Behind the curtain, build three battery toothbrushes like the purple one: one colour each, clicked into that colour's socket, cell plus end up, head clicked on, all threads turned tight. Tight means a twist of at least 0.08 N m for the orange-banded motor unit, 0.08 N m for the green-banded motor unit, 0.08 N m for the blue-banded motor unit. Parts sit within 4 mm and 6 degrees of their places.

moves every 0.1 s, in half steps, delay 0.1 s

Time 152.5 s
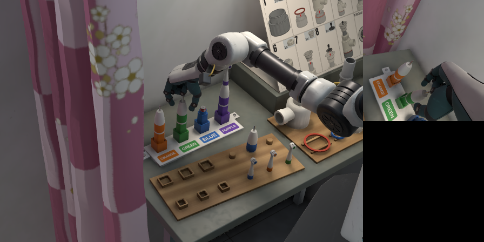C541 R505749551499600500408499539023t513519624i516573625m507543570r490541561l478540555e592704497

R501492496r500500502l500500502
R502476497m500500501
R502456497r500500502
R501442498r500500502l501500502
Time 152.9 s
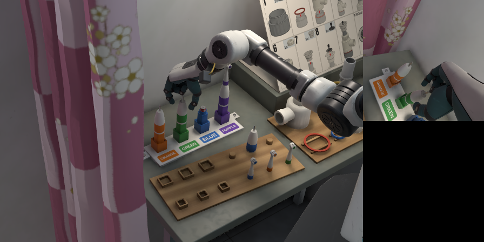C541 R506746551499600500408499539023t515520624i515573625m507543573r490541564l478539558e592704497

R505438496500498500500
R529442493500492500500
R558454486500484500500r500499501
R586476481500478500500
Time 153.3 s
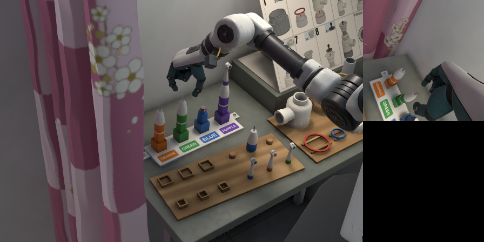C541 R509735550499600500407499535023t515520624i515573625m507543574r490541566l479539559e594702500

R599496478500476500500
R605514477500474500500
R603524476498474499500
R601534476498474499500
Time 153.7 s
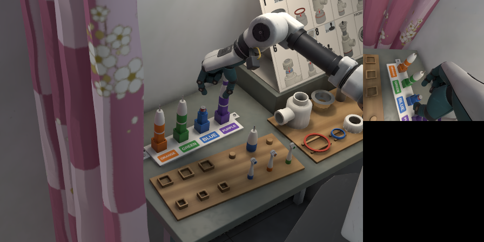C541 R528735546499600501402499519023t515520624i515573625m507543574r490540566l479539559e615701502

R597540478500476500500
R588550480500476500500
R574554483501478498500
R551552489499482497500
